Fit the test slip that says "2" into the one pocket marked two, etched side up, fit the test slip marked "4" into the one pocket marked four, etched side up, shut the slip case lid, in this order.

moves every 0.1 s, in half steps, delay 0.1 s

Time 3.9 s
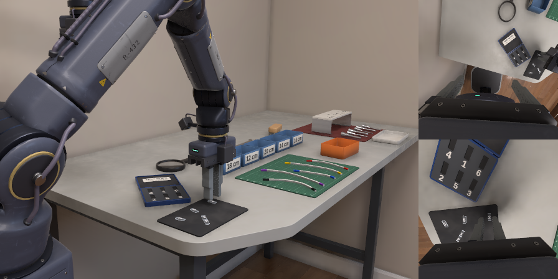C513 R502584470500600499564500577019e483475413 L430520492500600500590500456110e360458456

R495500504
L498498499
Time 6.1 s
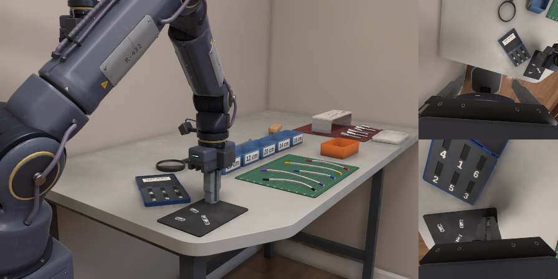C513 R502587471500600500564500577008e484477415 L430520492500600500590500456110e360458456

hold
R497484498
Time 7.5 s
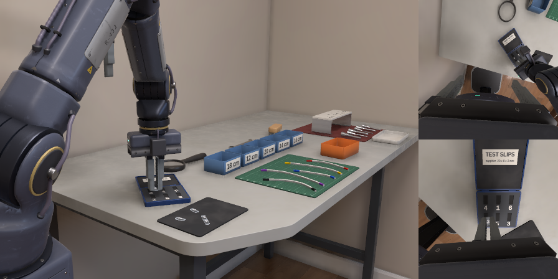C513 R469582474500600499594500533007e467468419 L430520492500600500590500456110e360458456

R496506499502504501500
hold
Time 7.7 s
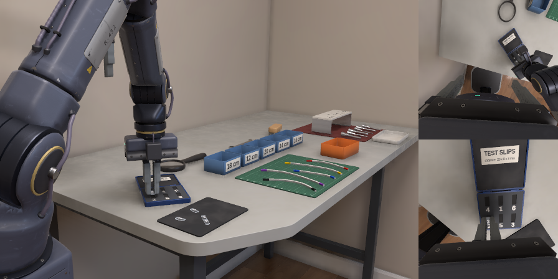C513 R468584474500600500596500528007e466468420 L430520492500600500590500456110e360458456

hold
hold
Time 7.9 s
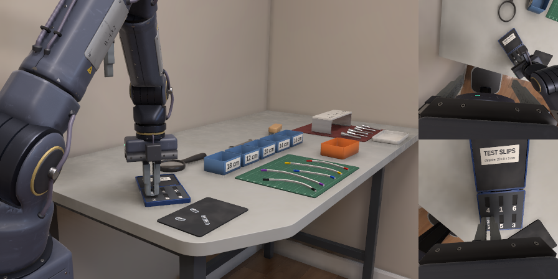C513 R467584474500600500596500528007e466468420 L430520492500600500590500456110e360458456

R501502498
R501506498
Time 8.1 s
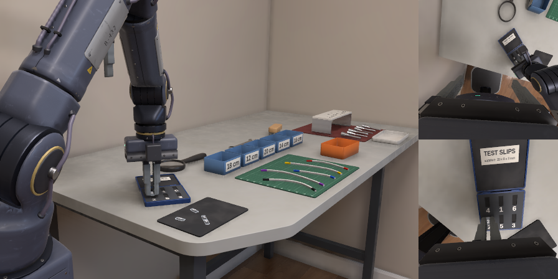C513 R467584474500600500596500528007e466468420 L430520492500600500590500456110e360458456

R498506499
hold
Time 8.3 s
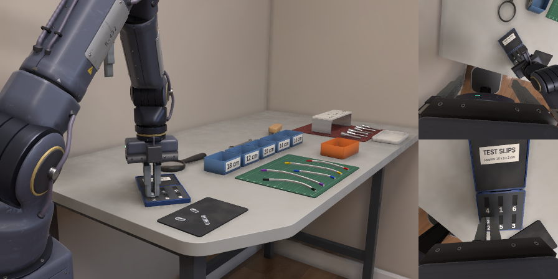C513 R468585474500600500596500528007e466469421 L430520492500600500590500456110e360458456

R498500499
hold
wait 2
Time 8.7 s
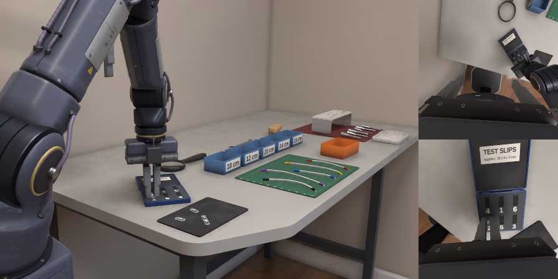C513 R468586474500600500596500528007e466469421 L430520492500600500590500456110e360458456

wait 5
R501498498
hold
hold
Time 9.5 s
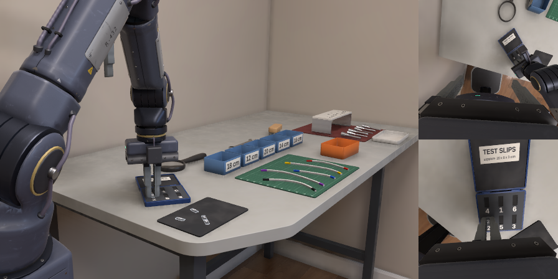C513 R468586474500600500596500528007e467469421 L430520492500600500590500456110e360458456

hold
hold
R498498499500500500507
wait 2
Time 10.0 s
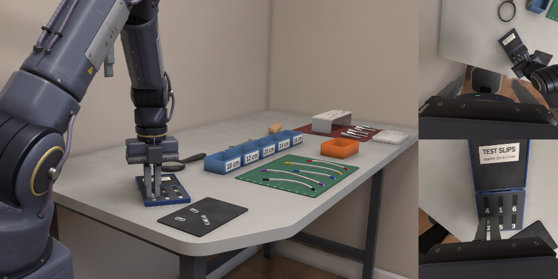C513 R468585474500600500596500528007e467469421 L430520492500600500590500456110e360458456

hold
R500492497
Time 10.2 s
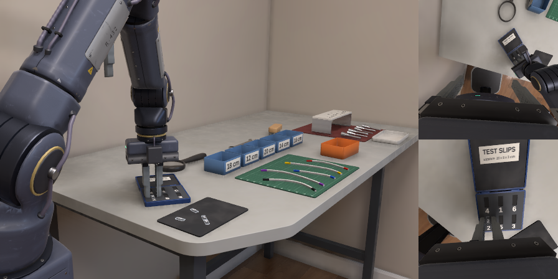C513 R468585474500600500596500528014e467469421 L430520492500600500590500456110e360458456

R501478496501502498500
R513468482501502498503
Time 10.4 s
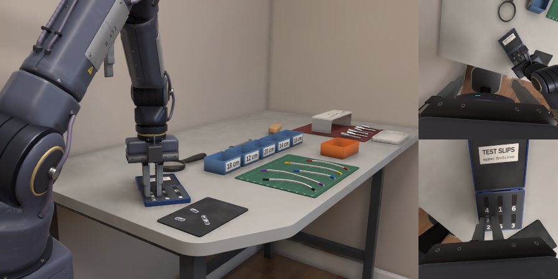C513 R468584474500600500596500528014e467469421 L430520492500600500590500456110e360458456

R534464463500502500500
R555474443
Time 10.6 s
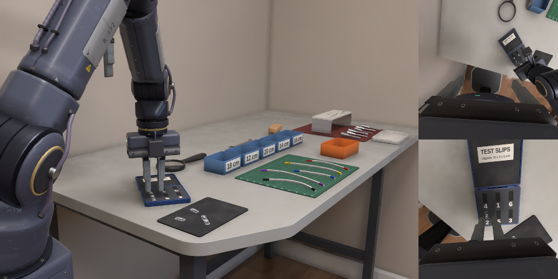C513 R470581472500600500596500527017e466467417 L430520492500600500590500456110e360458456

R569488431500504500500
R575496423
